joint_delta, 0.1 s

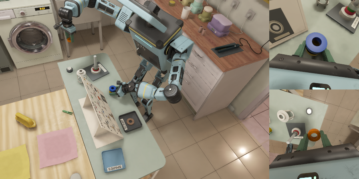R joints -31 121 65 89 106 -95 -161, 515 -412 271, 0 0 -100, 14 -99 0, 40. L joints 107 37 -117 114 25 -22 -127, 463 20 18, 33 -69 -64, -91 -42 -1, 51. Torso joints 416. Base. Camera 1105 722 1241, -50 -38 -78, -71 70 11

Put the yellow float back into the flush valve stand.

R500500500500500500500494 L513499494504513503501493 B500500500
